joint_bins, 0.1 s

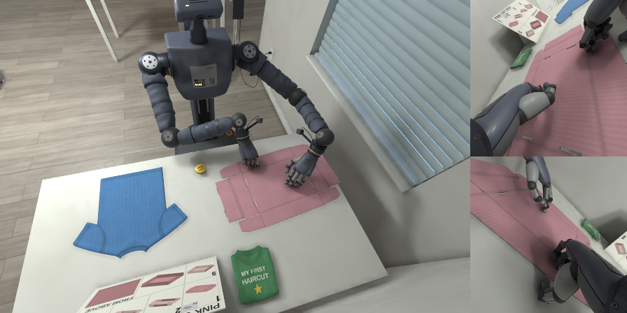R joints 60 0 -75 95 20 -92 68, 504 133 777, 7 2 -100, 98 21 7, 25, tips 16 19 106, 16 74 107, 6 43 74, -10 40 66, -22 39 60. L joints 54 45 -37 70 86 -75 -46, 631 312 792, 3 -5 -100, -57 82 -6, 11, tips 48 -85 81, 22 -110 122, 4 -112 125, -13 -112 121, -29 -105 101. Torso joints 552. Base. Camera 987 -128 1677, -50 18 -85, 27 96 5

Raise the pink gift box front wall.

128 128 128 128 128 128 128 66 128 128 128 128 129 128 128 128 128 128 128 128 128 128 128 128 128 128 128 128 128 128 31 128 128 128 128 128 128 128 128 128 128 128 128 128 128 128 128 128 128 128
